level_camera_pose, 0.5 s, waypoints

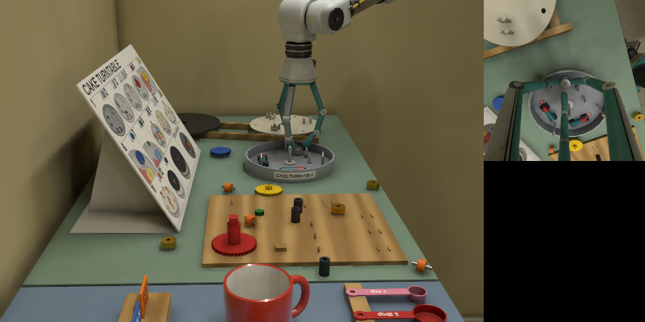R 123 421 1256, 0 100 0, 54 0 -84, 29, tips 0 -21 199, 18 11 199, -18 10 199. Base. Camera 459, 0 35 94, 100 1 0
R531605564500600500554500416029t500500500i500500500m500500500 B500500500

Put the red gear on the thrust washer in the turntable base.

R531601564500600500554500416039t500493500i506503500m494503500
